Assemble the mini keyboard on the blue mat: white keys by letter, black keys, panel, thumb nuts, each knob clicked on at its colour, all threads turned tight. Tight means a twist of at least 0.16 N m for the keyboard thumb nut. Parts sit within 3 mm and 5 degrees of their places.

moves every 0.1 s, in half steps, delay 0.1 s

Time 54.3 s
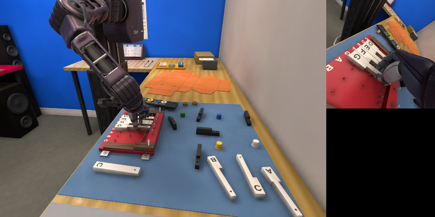C527 R475585383501600501513499599007t512530604i519549605m505549605r492536548l482535543e434499390

R501496502t500501500i500499500m500499500
Rt500498500i500502500m500502500
R500496503t500496500i500504500m500504500
R500494503
R500490503m500502500r500500501l500500501
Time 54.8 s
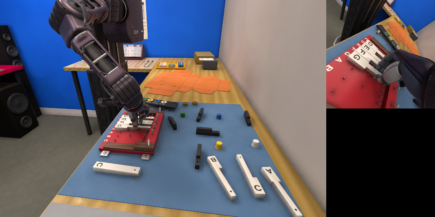C527 R475584383501600501513499599015t512526604i519553606m505553605r492536548l482535543e434499390

R501482502l500498502
R501476502r500499505l501497503
R504466499500504500500m500501500r500500504l500499503
R512458499500510500500r500499502l500500502
R525456497501520502500t501499500r500500502l500500502e493482500
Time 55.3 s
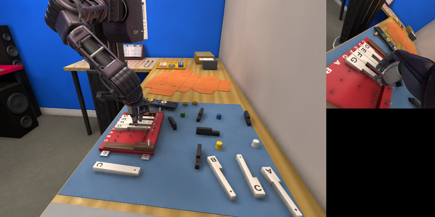C527 R476578383501600501516499599017t512525604i519554606m505554605r492535552l482533547e431496390

R539460492501530502500
R546472489500536500500
R548482488500538500500r500500502l500500501
R549488486500538500500l500500501
R551492488500538500500l500500501
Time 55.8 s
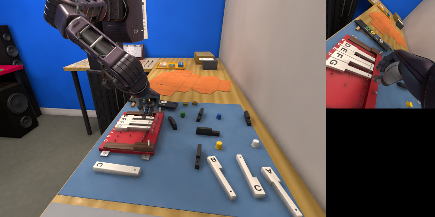C527 R487571379500600501544499590018t513524604i519554606m505555605r492535554l482533548e432495389

R549494489498538501500r500499501l501500501
R549496489498538501500l501500501
R549498489499538498500
R549500489499540498500l500500501
R549500489500538500500
